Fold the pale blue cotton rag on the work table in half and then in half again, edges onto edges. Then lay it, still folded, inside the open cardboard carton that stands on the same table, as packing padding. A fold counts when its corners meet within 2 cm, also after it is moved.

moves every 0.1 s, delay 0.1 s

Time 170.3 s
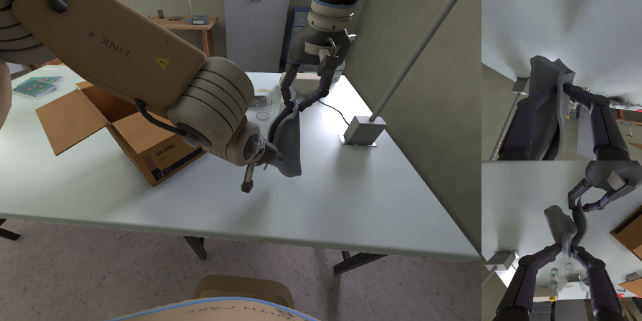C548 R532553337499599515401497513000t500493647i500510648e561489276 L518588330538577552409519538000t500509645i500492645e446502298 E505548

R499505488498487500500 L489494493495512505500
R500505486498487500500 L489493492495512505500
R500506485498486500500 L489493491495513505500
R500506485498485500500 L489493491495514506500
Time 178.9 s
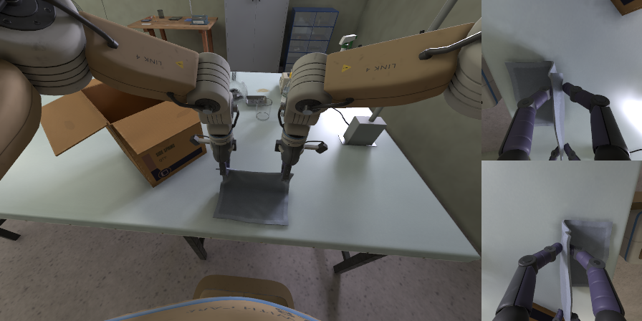C548 R534610331504600505484505401000t500494647i500510648e569515294 L488610336502599511511489599000t500509645i500493645e444514304 E505548

R497511476 L497511476497500501500
R498512477 L497512478496500501500
R497513479498500500500 L497513480496500500500
R497513482 L497513482497500500500
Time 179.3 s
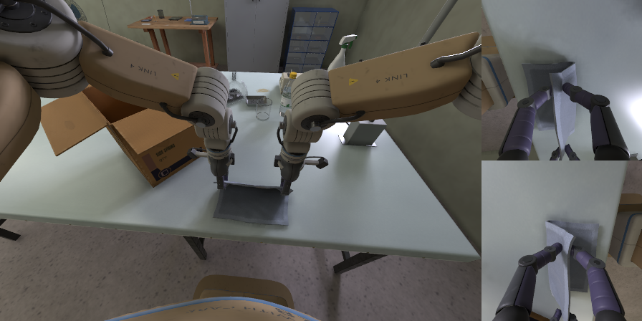C548 R533615322504600504485504401000t500494647i500510648e571517295 L487615327501600506511494599000t500509645i500493645e443516305 E505548

R498513484498500500500 L498513484497500500500
R499513485 L499513485
R499514487498500500500 L498514487498500501500
R498514488 L498513488498500501500
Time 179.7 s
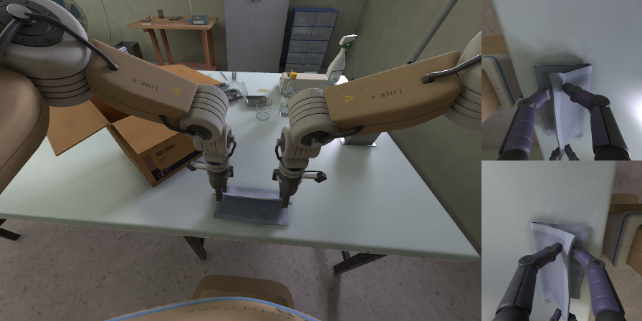C548 R532621315504600501485502401000t500494647i500510648e571521296 L487621320501600503511497599000t500509645i500493645e443520306 E505548

R499511490499500501500 L499512490498500500500
R499509491499500501500 L499509492498500500500e503506501
L499505494
R500501497 Li500516492
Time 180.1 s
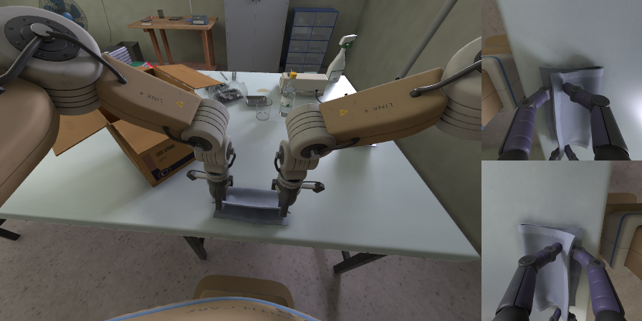C548 R531626312503600499485499401000t500494647i500510648e571524297 L486626317500600500511500599000t500509645i500493645e444522307 E505548

hold
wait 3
L500498500
hold
hold
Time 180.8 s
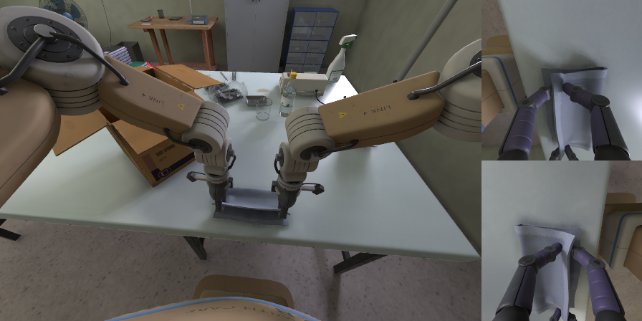C548 R532626312503600499485499401000t500494647i500510648e571524297 L486626317500600499511501599000t500509645i500493645e444522307 E505548

hold
R502501496500499500500 L502501496
R503504494 L504504493
R504505494501499499500 L504505493501501500500
R503505495501499499500 L502505495
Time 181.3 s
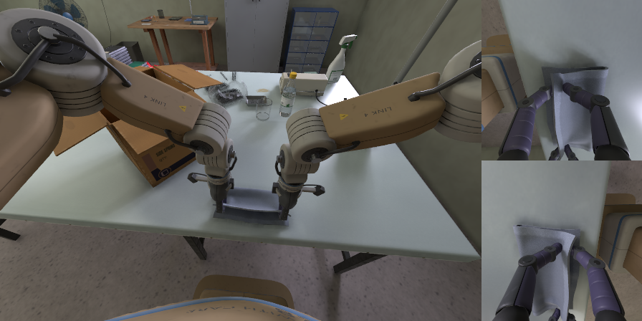C548 R532628310503600499486500401000t500494647i500510648e572525297 L487628315500600500511500599000t500509645i500493645e445524307 E505548

R501504497 L501505497
R500504498 L500504498
hold
hold
